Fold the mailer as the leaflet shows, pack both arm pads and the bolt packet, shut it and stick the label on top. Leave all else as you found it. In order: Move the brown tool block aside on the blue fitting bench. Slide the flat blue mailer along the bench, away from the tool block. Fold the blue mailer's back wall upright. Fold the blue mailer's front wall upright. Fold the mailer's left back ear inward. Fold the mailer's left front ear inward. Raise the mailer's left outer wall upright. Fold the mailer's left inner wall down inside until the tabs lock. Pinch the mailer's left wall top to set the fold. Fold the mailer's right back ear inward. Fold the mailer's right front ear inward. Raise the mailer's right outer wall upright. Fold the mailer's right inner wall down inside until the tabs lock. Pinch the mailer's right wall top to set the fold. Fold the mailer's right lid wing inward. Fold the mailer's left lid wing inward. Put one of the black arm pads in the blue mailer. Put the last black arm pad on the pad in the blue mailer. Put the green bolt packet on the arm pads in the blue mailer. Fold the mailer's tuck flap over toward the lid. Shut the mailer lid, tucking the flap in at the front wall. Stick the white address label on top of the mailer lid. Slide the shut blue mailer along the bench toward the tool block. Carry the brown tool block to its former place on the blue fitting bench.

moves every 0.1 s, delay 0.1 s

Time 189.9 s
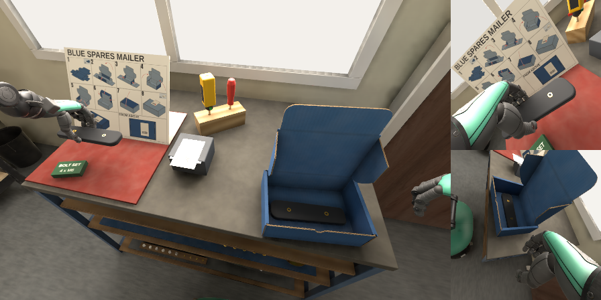C548 R611603293511599487436517575042t515518624i521575626m504575625r488576622l472577609e626514209 L391606364500600500479500402046t516484624i521422626m503423625r488424622l473412610e378541257 E508541

L556495485
L556496484500499499500
L556496484500499499500
L555496483e503502509
L554497481500499499500e504502511
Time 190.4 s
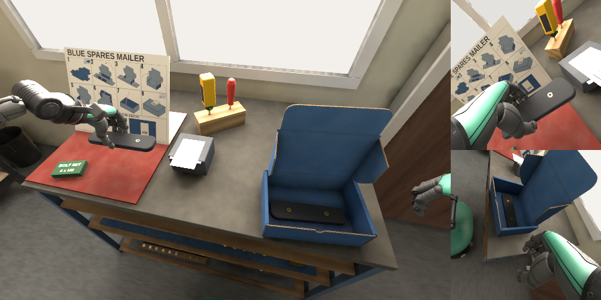C548 R611603293511599487436517575042t515518624i521575626m504575625r488576622l472577609e626514209 L423604355499600500481500402046t516484624i521422626m503423625r488424622l473412610e378541257 E508541

L554497479500498499500
L553498477
L553498476499499500500
L552499475499499500500
L551499473
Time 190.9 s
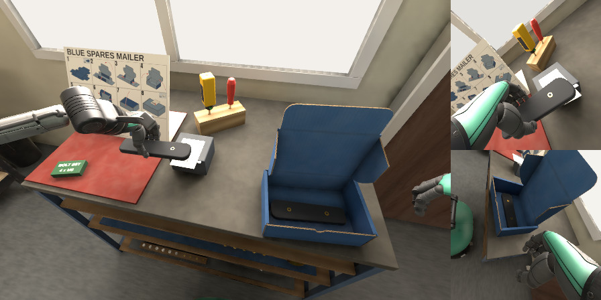C549 R611603293511599487436517575042t515518624i521575626m504575625r488576622l472577609e626513209 L451603344500600500484500401046t516484624i521422626m503423625r488424622l473412610e382544265 E508541

L550499472500499500500e517511526
L550499472
L550499472500499500500
L550500472499499500500
L551500472499499500500
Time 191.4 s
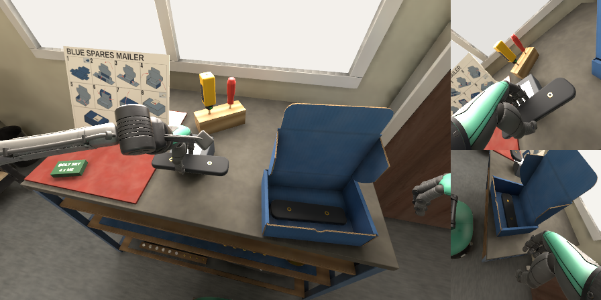C549 R611603293511599487436517575042t515518624i521575626m504575625r488576622l472577609e626513209 L477602330500600501486501401046t516484624i521422626m503423625r488424622l473412610e391551279 E508541

L551499472e543516532
L550499471500499500500e548514530
L550499472e552514527
L550500472500499500500t498474494i499515497m501509498e556516523
L550499472500499500500e559514518
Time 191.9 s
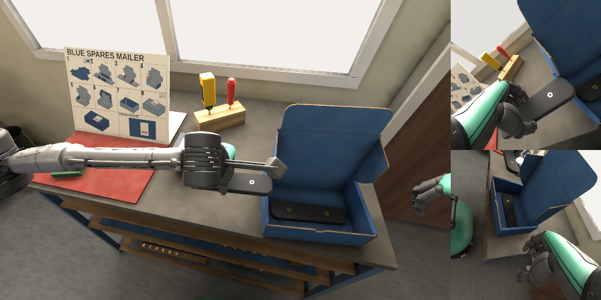C549 R611603293511599487436517575042t515518624i521575626m504575625r488576622l472577609e626513209 L503603315500600500488500401046t516484624i521422626m503423625r488424622l473412610e414560295 E508541

L550499472500499500500e561512513
L551499472500499499500e561510507
L551501475500499499500e561508502
L553502485500499499500e558504498
L553506498e553501496
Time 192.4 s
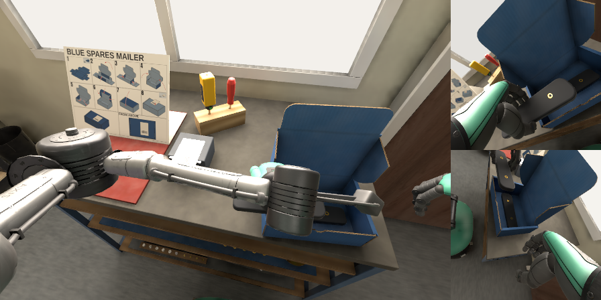C549 R611603293511599487436517575042t515518624i521575626m504575625r488576622l472577609e626513209 L529603302500600500490500400047t514485624i520423625m504423625r488424622l473412610e445566300 E508541

L549512513t501473494m501508498e542499494
L541519523e531500494
L526530523500500499500e517505493
L511540517e506511493
L503541512e499512494
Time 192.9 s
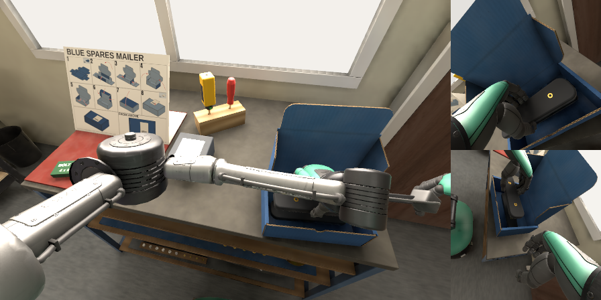C549 R611603293511599487436517575042t515518624i521575626m504575625r488576622l472577609e626513209 L552611307499600500491500400047t514485624i520423625m504423625r488424622l473412610e465567298 E508541

L500536509
L499526505
L499517502
L499507501
hold
